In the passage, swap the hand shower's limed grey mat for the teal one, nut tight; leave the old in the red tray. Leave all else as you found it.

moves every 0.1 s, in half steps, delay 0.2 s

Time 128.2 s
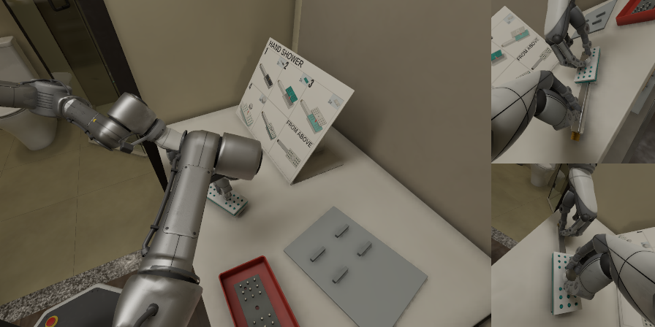C545 R479628357500600498478502598020t515532634i526568635m507567634r489544563e463575250 L452632378501600500400501503000t518454632i525445634m507445633r489456565e347589419

R495500502503598499500t500513497 Lt500492497r500499497
R495500502501598498500t500513496r500501499 Lt500492497
R496498503502598496500t500513496r500501499 Lt500492497r500499498
R496498503500598496500t500513496 Lt500492497
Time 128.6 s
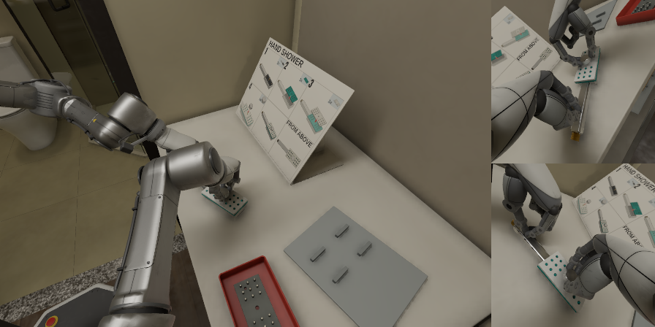C545 R479628356499600499549501587019t516532634i526567635m506567634r489546561e455588248 L452632378501600500400501503000t518455632i525445634m507445633r489455562e347589419

R496498503499598497500t500513496 Lt500492497r500498499
R498498504498598499500t500513497 Lt500492497
R496498503497584496500t500513497e464518585 Lt500492497
R496498503497560496500t500512497 Lt500492497
